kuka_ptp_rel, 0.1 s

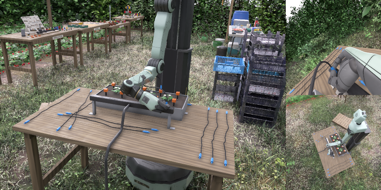R joints 0 6 81 66 -99 -20, 408 230 902, -71 55 -44, 64 77 -7, 0, tips 23 43 127, 25 67 131, 8 54 76, -14 52 68. Torso joints 734. Base. Camera 1612 797 1507, -79 -48 -38, -53 85 3

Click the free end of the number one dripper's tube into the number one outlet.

PTP_REL {A1 0.02, A2 0.07, A3 -0.14, A4 0.00, A5 0.00, A6 -0.05}
